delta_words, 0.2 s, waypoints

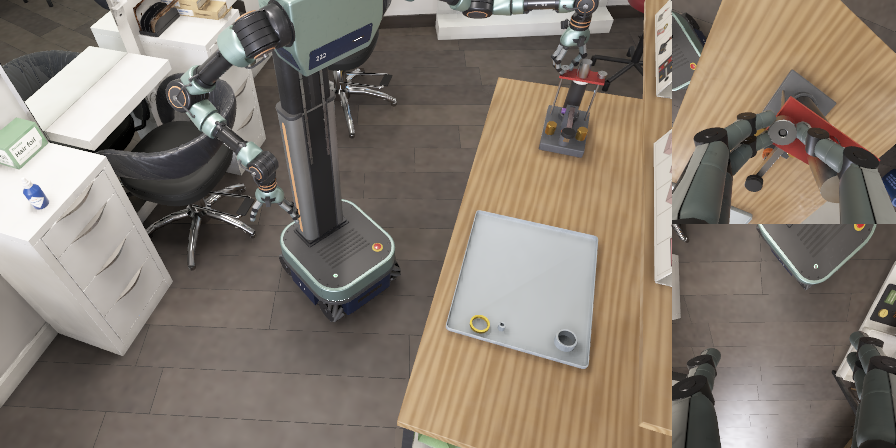R -285 1312 1139, 0 100 0, 100 0 -4, 126, tips 0 -75 146, 12 74 147, -12 74 147. L 702 1059 1529, 0 100 0, 98 0 19, 18, tips 0 19 145, 12 -16 146, -12 -17 146. Base. Camera 2129, -5 77 64, 100 6 0

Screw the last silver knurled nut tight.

R right 0t500500500i500500500m500500500 L up 1 ccw 12 open 4t500503500i500497500m500497500 B500500500
